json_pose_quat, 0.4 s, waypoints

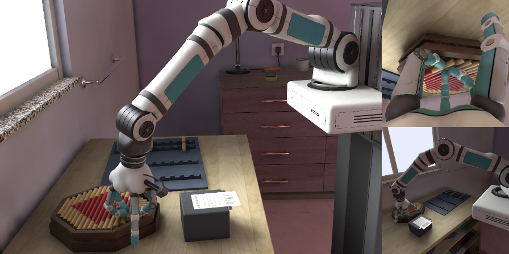R 694 267 53, 15 -15 -98, 97 -17 17, 9, tips 0 -13 133, 95 -31 142, 8 11 133, -7 9 131, -96 -31 142. Base. Camera 649 1249 588, -11 -94 -31, -99 13 -4
{"arm": {"position": [0.694, 0.267, 0.053], "rotation": [0.105, 0.765, 0.635, 0.008], "gripper": 0.009, "thumb": [0.000, -0.013, 0.133], "index": [0.095, -0.031, 0.142], "middle": [0.008, 0.011, 0.133], "ring": [-0.007, 0.009, 0.131], "little": [-0.096, -0.031, 0.142]}, "base": [0.000, 0.000, 0.000]}

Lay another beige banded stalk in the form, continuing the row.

{"arm": {"gripper": 0.000, "thumb": [0.000, -0.010, 0.130], "middle": [0.008, 0.008, 0.131], "ring": [-0.006, 0.009, 0.131]}}
